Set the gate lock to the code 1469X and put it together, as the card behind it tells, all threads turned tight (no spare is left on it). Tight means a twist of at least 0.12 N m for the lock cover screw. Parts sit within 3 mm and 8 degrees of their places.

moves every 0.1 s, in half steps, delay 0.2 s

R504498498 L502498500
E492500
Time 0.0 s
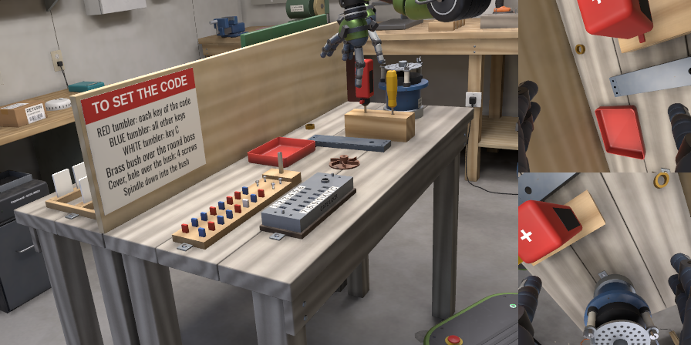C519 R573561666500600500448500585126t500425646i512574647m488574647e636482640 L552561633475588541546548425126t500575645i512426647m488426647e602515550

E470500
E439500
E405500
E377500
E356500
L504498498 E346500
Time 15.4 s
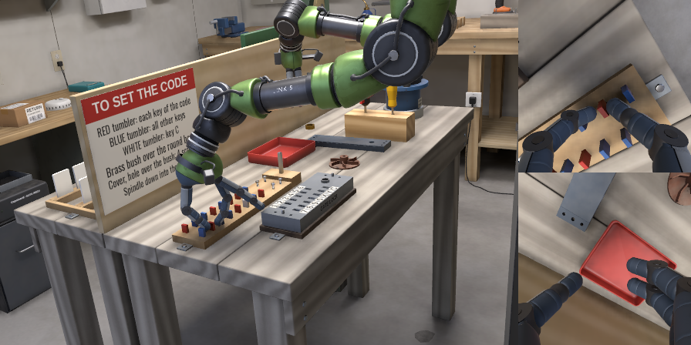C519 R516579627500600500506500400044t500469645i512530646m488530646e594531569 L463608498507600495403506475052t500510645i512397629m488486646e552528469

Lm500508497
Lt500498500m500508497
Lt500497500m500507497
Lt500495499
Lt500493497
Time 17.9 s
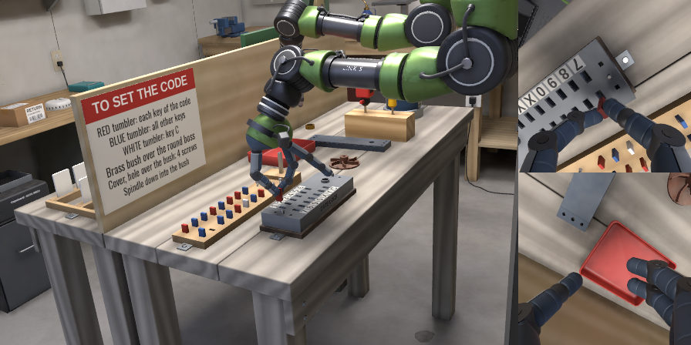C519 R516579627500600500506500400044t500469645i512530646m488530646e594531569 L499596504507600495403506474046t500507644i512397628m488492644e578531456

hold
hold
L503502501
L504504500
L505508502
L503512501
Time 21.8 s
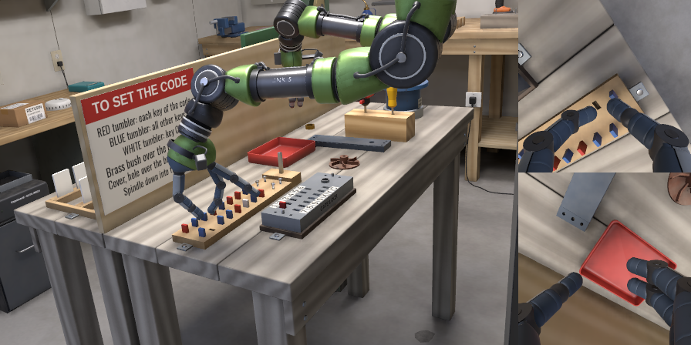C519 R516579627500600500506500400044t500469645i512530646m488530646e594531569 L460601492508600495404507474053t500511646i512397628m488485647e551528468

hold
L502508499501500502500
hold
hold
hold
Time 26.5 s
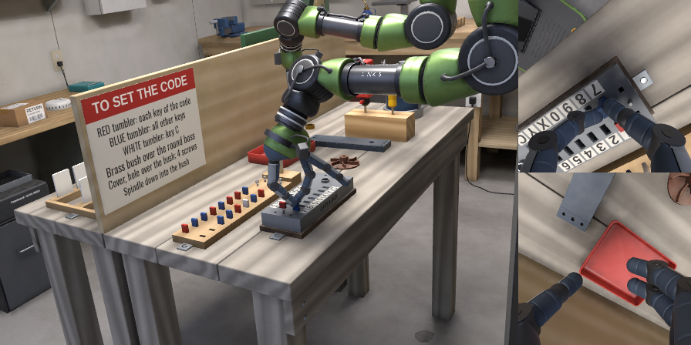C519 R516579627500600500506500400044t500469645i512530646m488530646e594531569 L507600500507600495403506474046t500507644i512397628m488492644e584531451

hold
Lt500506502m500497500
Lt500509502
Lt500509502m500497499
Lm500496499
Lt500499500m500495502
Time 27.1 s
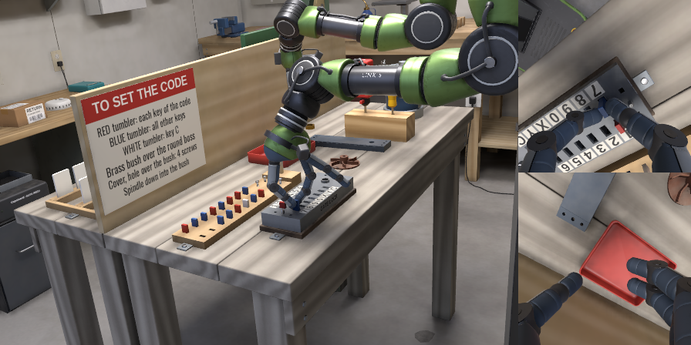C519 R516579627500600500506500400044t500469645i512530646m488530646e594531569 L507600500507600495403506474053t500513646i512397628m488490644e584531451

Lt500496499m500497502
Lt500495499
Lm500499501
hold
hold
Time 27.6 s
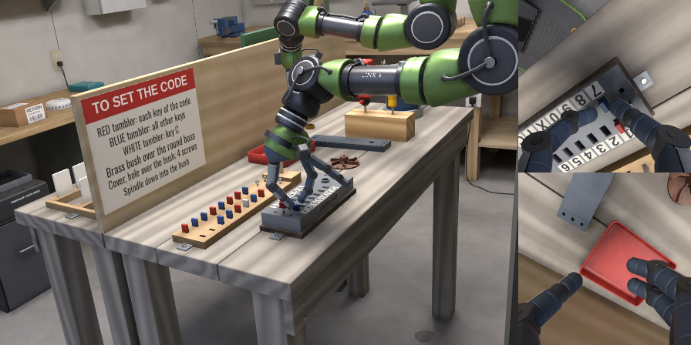C519 R516579627500600500506500400044t500469645i512530646m488530646e594531569 L507600500507600495403506474054t500512646i512397628m488486646e584531451

L492484502
L480470505
L449468511
L417478515
L385488524
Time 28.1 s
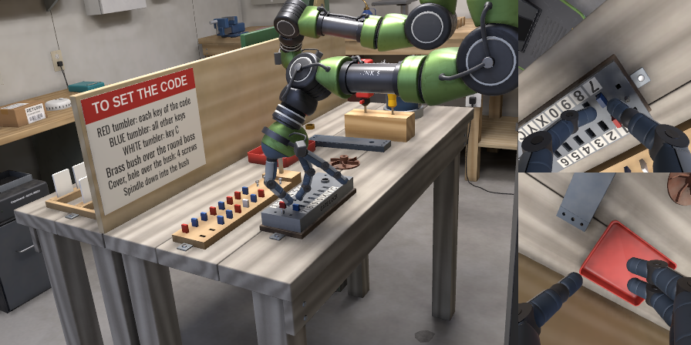C519 R516579627500600500506500400044t500469645i512530646m488530646e594531569 L502597501507600495404506474053t500511645i512397628m488485646e583531452

L364494529
L354496530
L351496529
L355498527
L367502525
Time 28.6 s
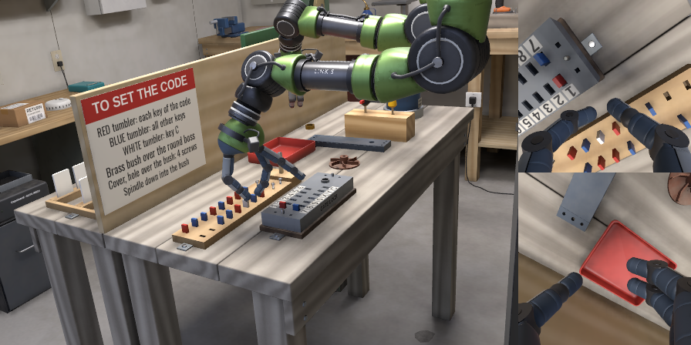C519 R516579627500600500506500400044t500469645i512530646m488530646e594531569 L479596506508600495404506474053t500511645i512397628m488485646e564530466

L396522520
L429544513
L463560507
L483560503
L496544500
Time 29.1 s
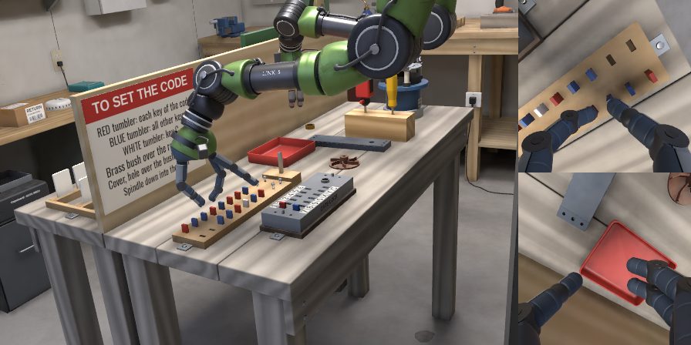C519 R516579627500600500506500400044t500469645i512530646m488530646e594531569 L459603510508600495404506474053t500511645i512397628m488485646e545525476

hold
L502510499
hold
hold
hold
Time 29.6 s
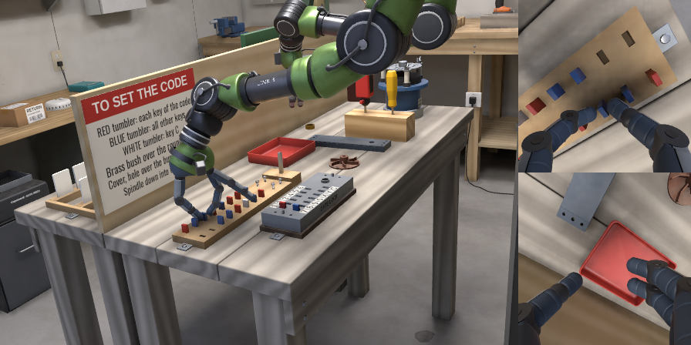C519 R516579627500600500506500400044t500469645i512530646m488530646e594531569 L459608510507600495403506474053t500511645i512397628m488485646e543524477

hold
hold
L501498497
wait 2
Lt500497499m500508497
hold
Lm500508497
Lt500498500m500508497
Lt500497500m500508497
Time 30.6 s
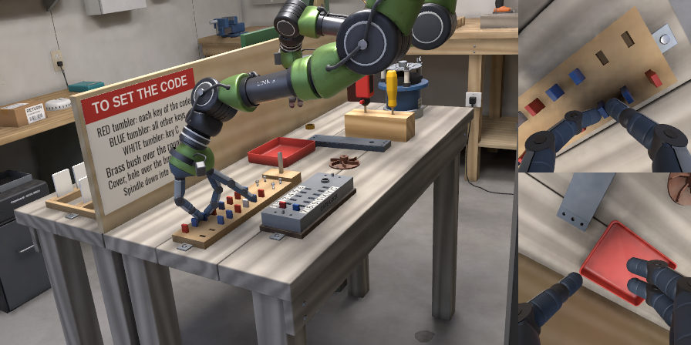C519 R516579627500600500506500400044t500469645i512530646m488530646e594531569 L459608510507600495403506474048t500509645i512397628m488491644e543524477

Lt500495500m500507497
Lt500494499
Lt500493497
Lt500493496
Lt500494497
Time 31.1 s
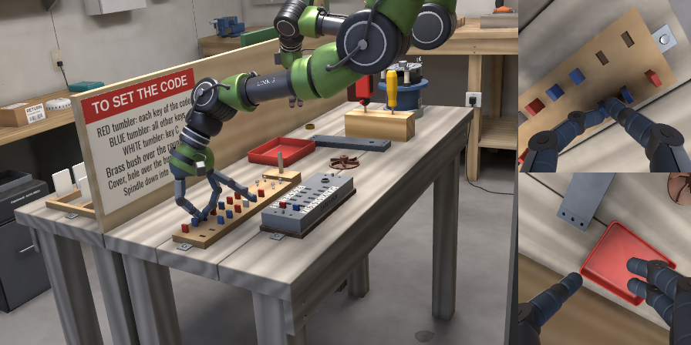C519 R516579627500600500506500400044t500469645i512530646m488530646e594531569 L459608510507600495403506474046t500508646i512397628m488493643e543524477

hold
hold
L502476499
L503452498
L512426498
L527414499
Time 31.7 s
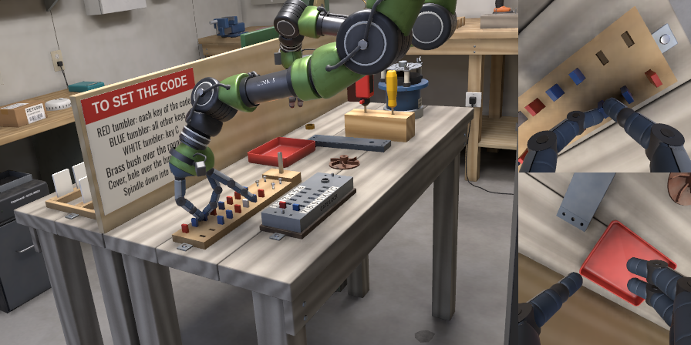C519 R516579627500600500506500400044t500469645i512530646m488530646e594531569 L459606510507600495403506474046t500507645i512397628m488493644e544524476

L558426497
L589446495
L619470495
L635484495
L644494494
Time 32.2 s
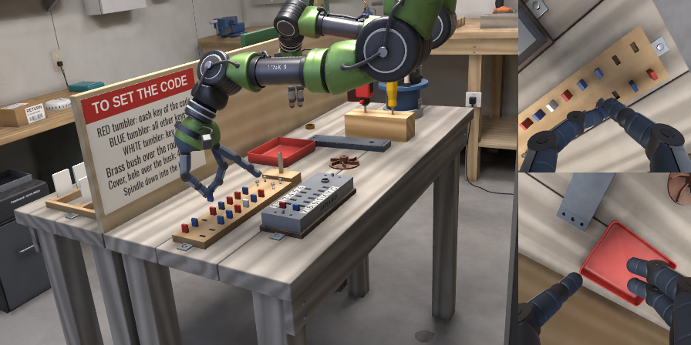C519 R516579627500600500506500400044t500469645i512530646m488530646e594531569 L470593510507600495403505474046t500507645i512397628m488493644e556528471

L645498491
L634504493
L616508494
L583522496
L553530495
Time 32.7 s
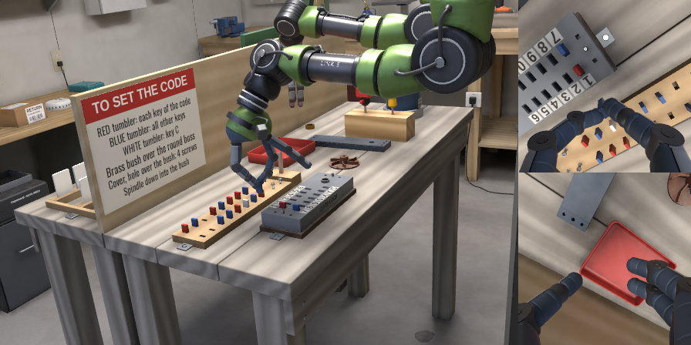C519 R516579627500600500506500400044t500469645i512530646m488530646e594531569 L494592509507600495403505475046t500507645i512397628m488493644e574531459

L526528497
L512518498
hold
hold
hold
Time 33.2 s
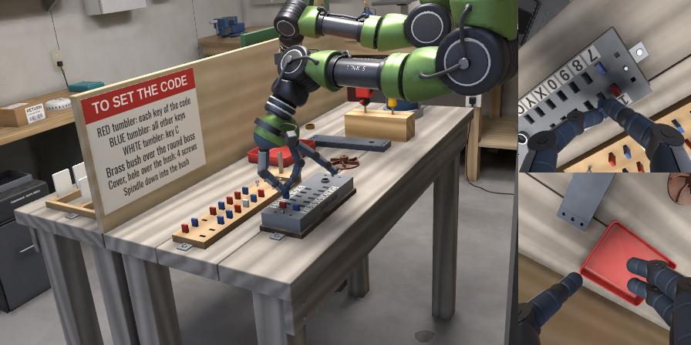C519 R516579627500600500506500400044t500469645i512530646m488530646e594531569 L502597508507600495403506474046t500507645i512397628m488493644e578531456

hold
L502502499
L503506501
L503510501
L503512501
L502512499
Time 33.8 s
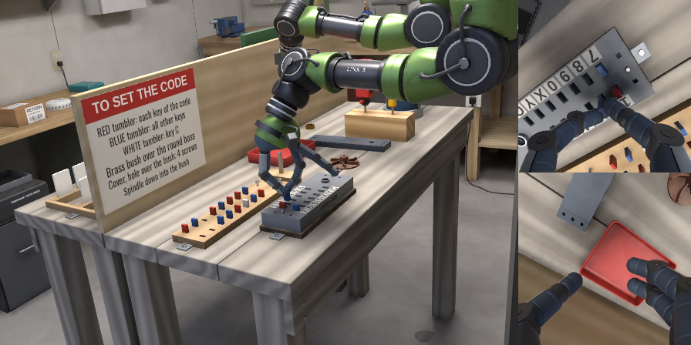C519 R516579627500600500506500400044t500469645i512530646m488530646e594531569 L503598508507600495403506474046t500507645i512397628m488493644e578531456

L502514499
L502512499
hold
hold
hold
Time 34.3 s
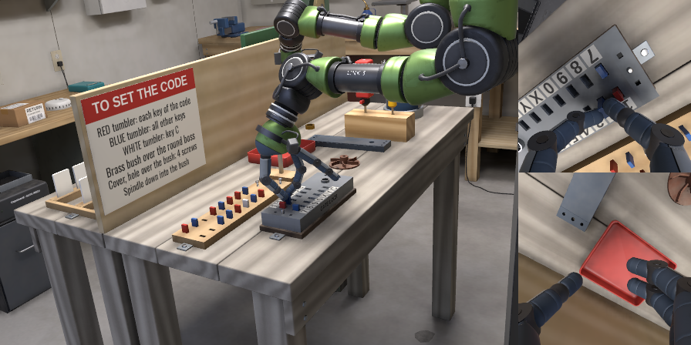C519 R516579627500600500506500400044t500469645i512530646m488530646e594531569 L503600508507600495403506474046t500507645i512397628m488493644e577531456

Lt500502500m500502499
Lt500503500m500496500
Lt500504500
hold
Lm500496500
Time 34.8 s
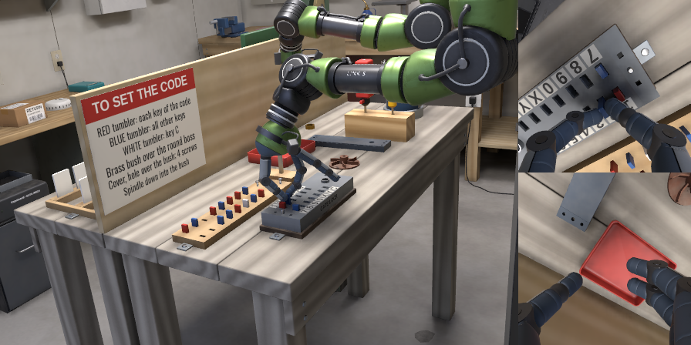C519 R516579627500600500506500400044t500469645i512530646m488530646e594531569 L503600508507600495403506474050t500510645i512397628m488490644e577531456

Lm500495501
Lt500501501
Lt500499502
Lt500497501
Lt500497501
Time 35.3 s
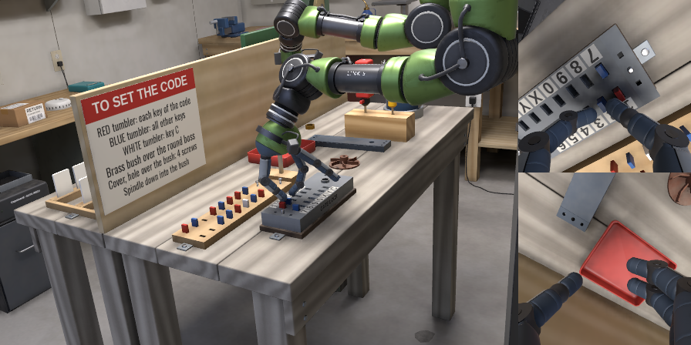C519 R516579627500600500506500400044t500469645i512530646m488530646e594531569 L503600508507600495403506474052t500509645i512397628m488485644e577531456

Lt500498500
Lt500501500
Lt500502499m500500501
Lt500503499
Lt500503500
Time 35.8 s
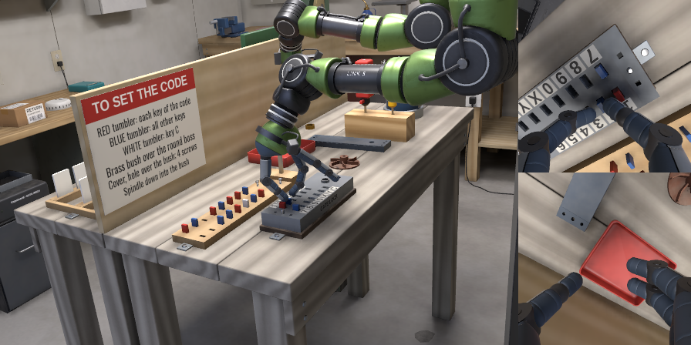C519 R516579627500600500506500400044t500469645i512530646m488530646e594531569 L503600508507600495403506474051t500509645i512397628m488484645e577531456

L500496500t500502500
L494484497t500503501
L479470496t500503501
L451470491t500501501
L420478488m500501501
L390490484t500499500
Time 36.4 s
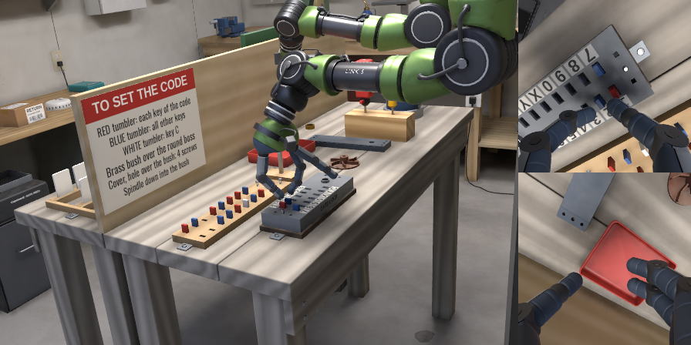C519 R516579627500600500506500400044t500469645i512530646m488530646e594531569 L500597508507600495403506475054t500511646i512397628m488484645e576531457

L370496482
L365498480
L372504481
L401524483
L433544487
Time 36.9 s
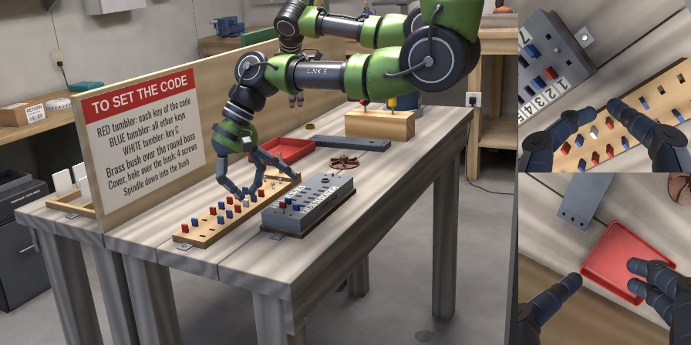C519 R516579627500600500506500400044t500469645i512530646m488530646e594531569 L477597505508600495404506474053t500511646i512397628m488485646e562530467

L466560492
L485560497
L495544498
hold
hold
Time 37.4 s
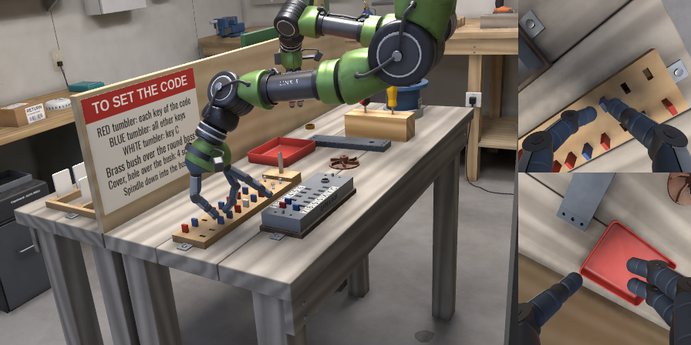C519 R516579627500600500506500400044t500469645i512530646m488530646e594531569 L468606504508600495404506474053t500511646i512397628m488485646e554528470

L502502499
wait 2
Lt500497499m500508497
hold
Lm500508497
Lm500508497
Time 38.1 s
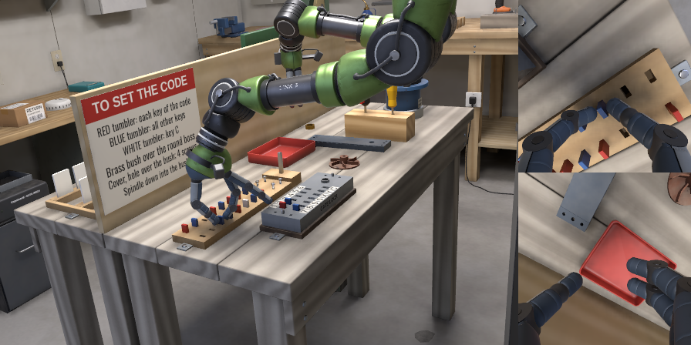C519 R516579627500600500506500400044t500469645i512530646m488530646e594531569 L468607504507600495403506474050t500510646i512397628m488489645e554528471

Lt500497499m500508497
Lt500496498
Lt500494498m500506497
Lt500493497
Lt500492497
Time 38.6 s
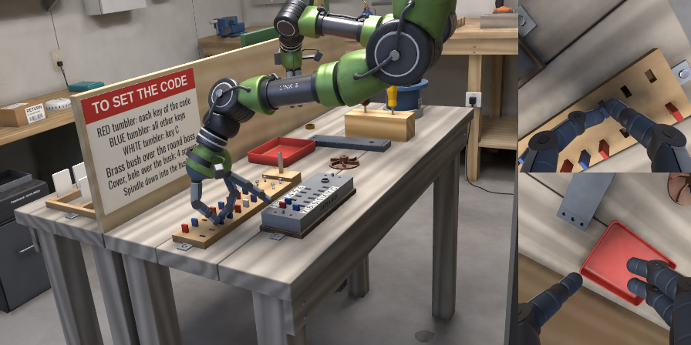C519 R516579627500600500506500400044t500469645i512530646m488530646e594531569 L468607504507600495403506474047t500509645i512397628m488493644e554528471

Lt500492496
hold
hold
L502478499
L503454498
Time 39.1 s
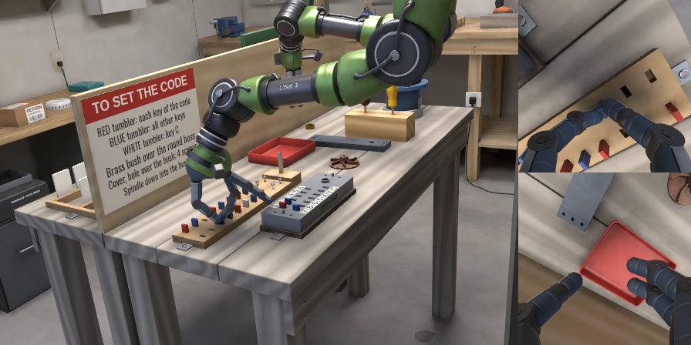C519 R516579627500600500506500400044t500469645i512530646m488530646e594531569 L468607504507600495403506474045t500506644i512397628m488492644e554528471

L511428499
L525416500
L553426500
L582444499
L612468499
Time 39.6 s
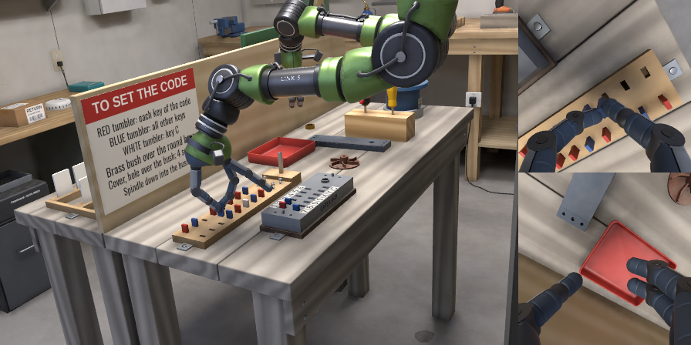C519 R516579627500600500506500400044t500469645i512530646m488530646e594531569 L469597504507600495403505474045t500506644i512397628m488492644e558529468

L628484499
L640494499
L640498499
L628504499
L609510498
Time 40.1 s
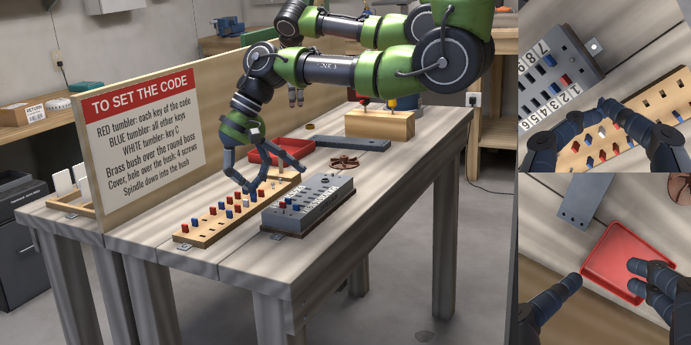C519 R516579627500600500506500400044t500469645i512530646m488530646e594531569 L491592504507600495403505475045t500506644i512397628m488492644e575531458

L577522498
L549530497
L525528500
hold
hold
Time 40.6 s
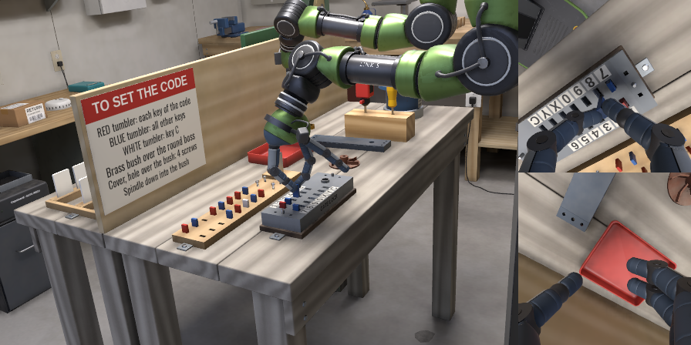C519 R516579627500600500506500400044t500469645i512530646m488530646e594531569 L508595504507600495403505474045t500506644i512397628m488492644e583531451

hold
hold
hold
L503502498
L503506498
L503510498
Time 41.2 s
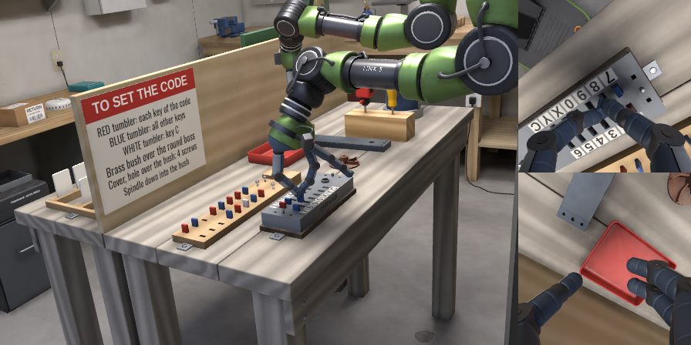C519 R516579627500600500506500400044t500469645i512530646m488530646e594531569 L509597504507600495403506474045t500506644i512397628m488492644e583531451

L502512499
L502514499
L503514501
L503512501
hold
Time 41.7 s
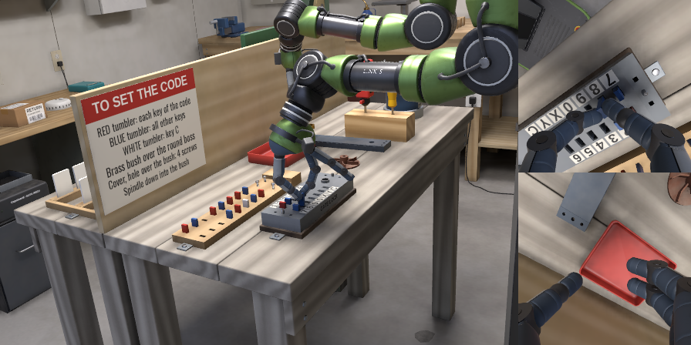C519 R516579627500600500506500400044t500469645i512530646m488530646e594531569 L509599504507600495404506474045t500506644i512397628m488492644e583531451

hold
hold
hold
Lt500506502m500497500
Lt500509502
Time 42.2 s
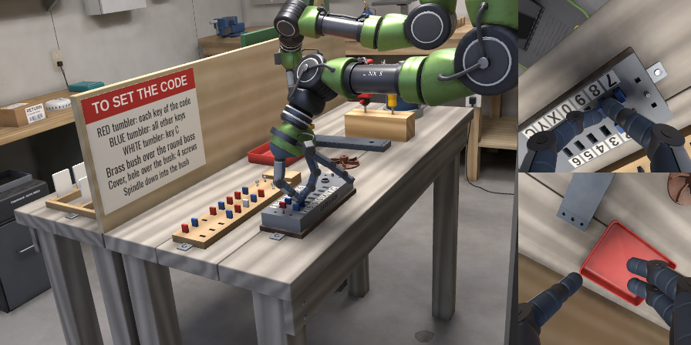C519 R516579627500600500506500400044t500469645i512530646m488530646e594531569 L509600504507600495403506474045t500506644i512397628m488492644e583531451

Lt500509503m500497500
Lt500509502m500497499
L501500497m500496500
Lt500507502
Lt500506502
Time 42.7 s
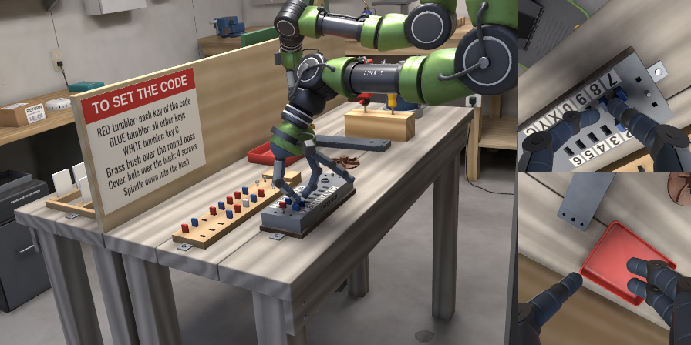C519 R516579627500600500506500400044t500469645i512530646m488530646e594531569 L510600504507600495403506474053t500512645i512397628m488488643e583531451

Lt500504502
Lt500502502
Lt500501502
Lt500500501
hold
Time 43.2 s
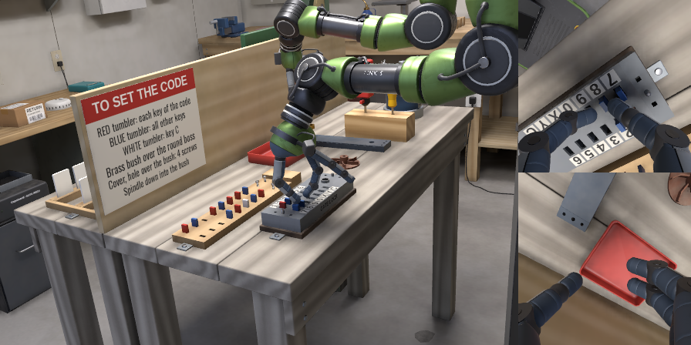C519 R516579627500600500506500400044t500469645i512530646m488530646e594531569 L509600504507600495403506475053t500511646i512397628m488486644e583531451

Lt500501500
hold
Lt500503499
L497490499
L489476501t500504499
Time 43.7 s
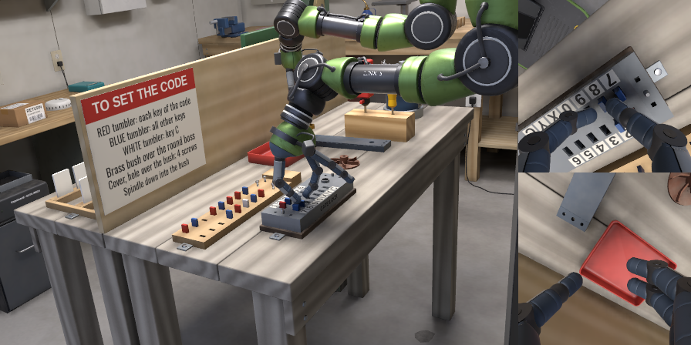C519 R516579627500600500506500400044t500469645i512530646m488530646e594531569 L509600504507600495403506475052t500510645i512397628m488486644e583531451

L466468513
L437474527t500500501m500500501
L408484541t500498501m500501501
L385494549
L370496555t500498500m500501501
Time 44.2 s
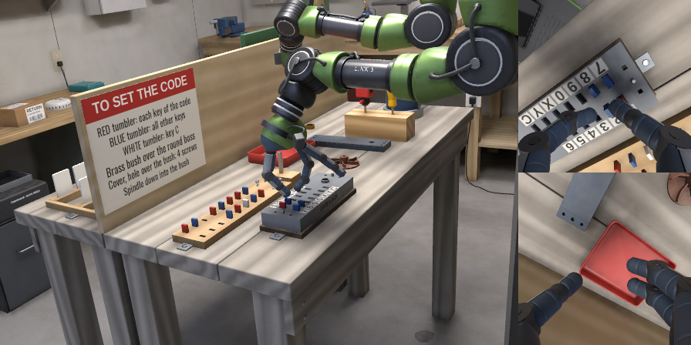C519 R516579627500600500506500400044t500469645i512530646m488530646e594531569 L500596508507600495403506474054t500512645i512397628m488486645e578531456

L365496558m500500501
L369498556m500500501
L376500552m500499501
L397514542
L427536530
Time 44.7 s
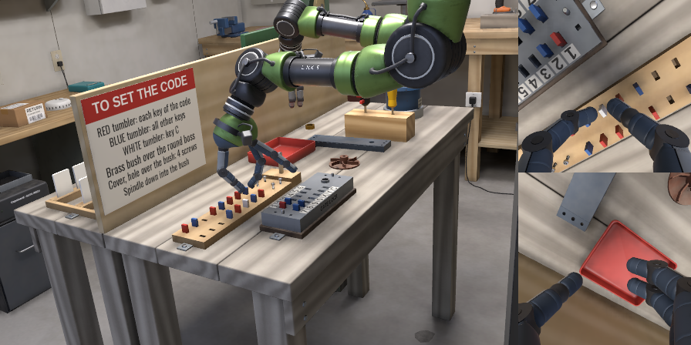C519 R516579627500600500506500400044t500469645i512530646m488530646e594531569 L475597519508600495404506474053t500511645i512397628m488486646e557528473

L459554517
L481562506
L494552501
hold
hold
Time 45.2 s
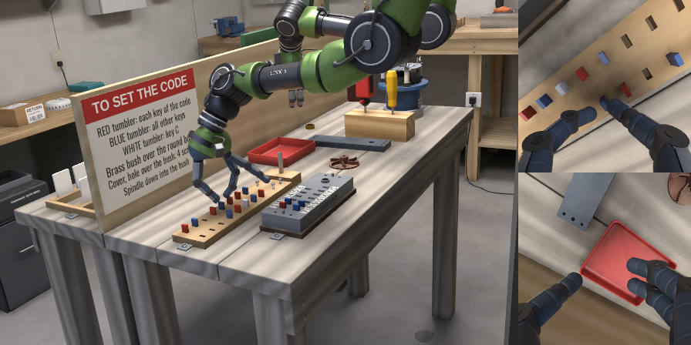C519 R516579627500600500506500400044t500469645i512530646m488530646e594531569 L467606523508600495404506474053t500511645i512397628m488485646e546524480

hold
L502500499
hold
Lt500498500m500502500
Lt500497499m500508497
hold
Lm500508497
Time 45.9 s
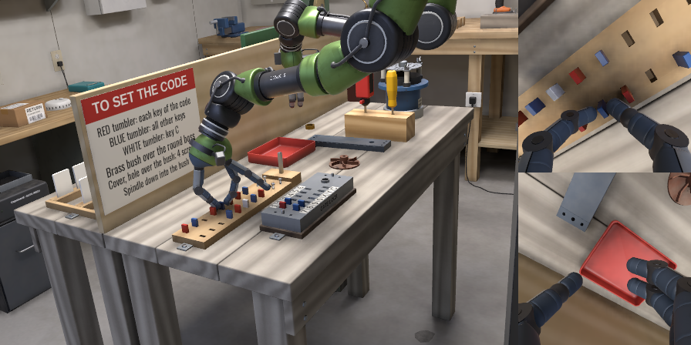C519 R516579627500600500506500400044t500469645i512530646m488530646e594531569 L467608523507600495403506474051t500510645i512397628m488487646e546524481

Lt500498500m500508497
Lt500497500m500508496
Lt500496500
Lt500494499
Lt500493498
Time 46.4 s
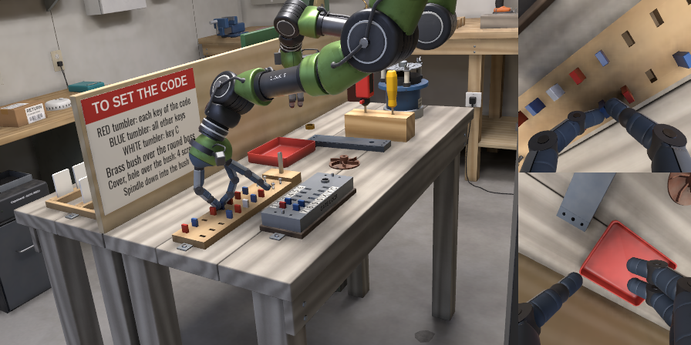C519 R516579627500600500506500400044t500469645i512530646m488530646e594531569 L467608523507600495403506474047t500509646i512397628m488494643e546524481

Lt500492497
Lt500494496
hold
hold
hold
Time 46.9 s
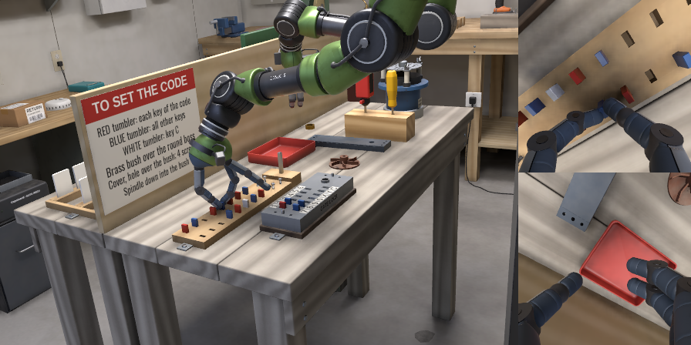C519 R516579627500600500506500400044t500469645i512530646m488530646e594531569 L467608523507600495403506474046t500507645i512397628m488493643e546524481

L502496499
L502478499
L502456499
L510430497
L521418493
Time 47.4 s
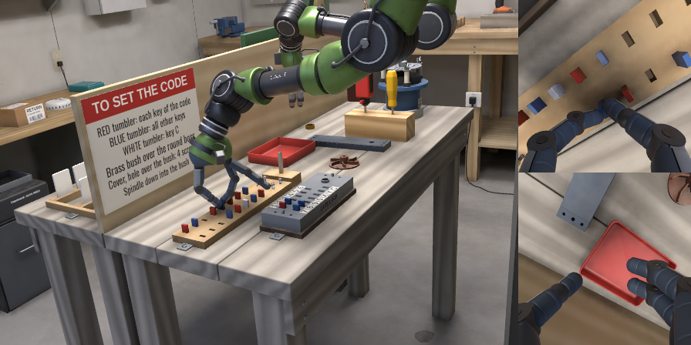C519 R516579627500600500506500400044t500469645i512530646m488530646e594531569 L467604523507600495403506474046t500507645i512397628m488493643e547524480

L549426486
L576444480
L604468473
L620484469
L630492465
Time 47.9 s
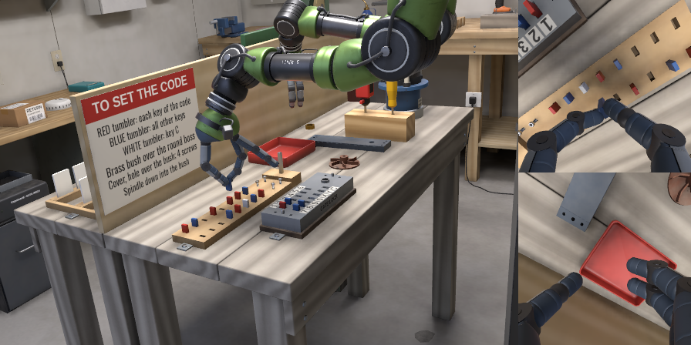C519 R516579627500600500506500400044t500469645i512530646m488530646e594531569 L476593520507600495403505475046t500507645i512397628m488493643e557528473

L632498464
L620502469
L602510472
L572522482
L546532488
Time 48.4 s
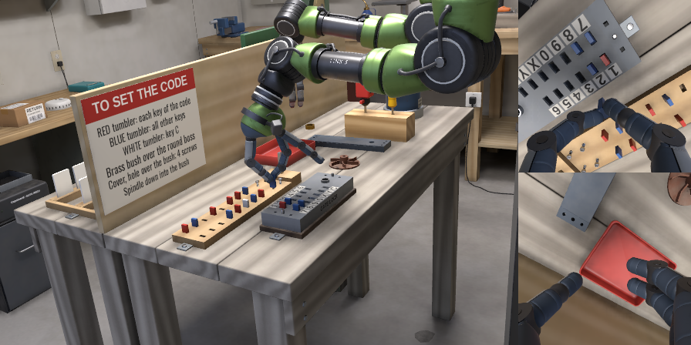C519 R516579627500600500506500400044t500469645i512530646m488530646e594531569 L500593514507600495403505474046t500507645i512397628m488493643e574531460

L524528493
hold
hold
hold
hold
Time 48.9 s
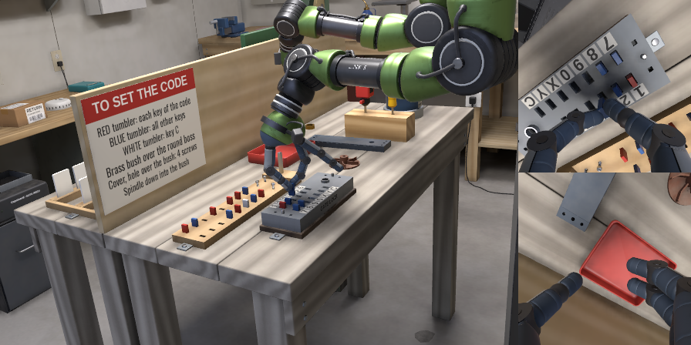C519 R516579627500600500506500400044t500469645i512530646m488530646e594531569 L505597513507600495403506474046t500507645i512397628m488493643e577531457

hold
L501502497
L502508496
L503512498
L503514498
L502514499
L502514499
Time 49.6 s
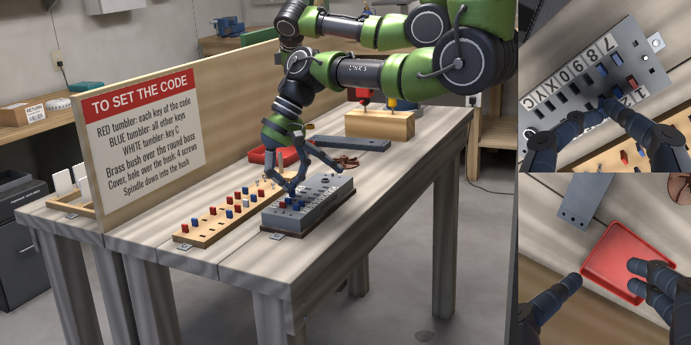C519 R516579627500600500506500400044t500469645i512530646m488530646e594531569 L506598513507600495404506474046t500507645i512397628m488493643e577531457

hold
hold
hold
hold
Lt500505501m500496500
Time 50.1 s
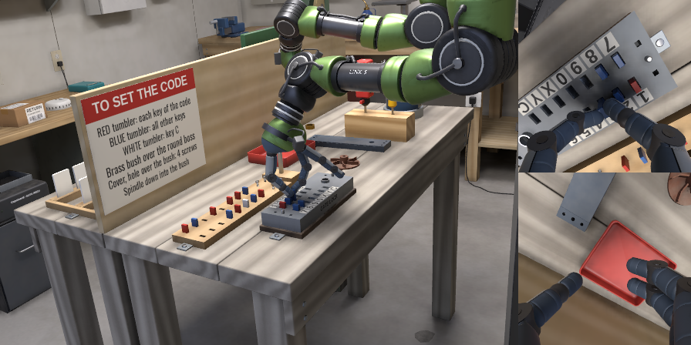C519 R516579627500600500506500400044t500469645i512530646m488530646e594531569 L506600513507600495403506474046t500507645i512397628m488493643e577531457

Lt500507501
Lt500507501
Lt500508502m500496500
Lm500495501
Lt500506503
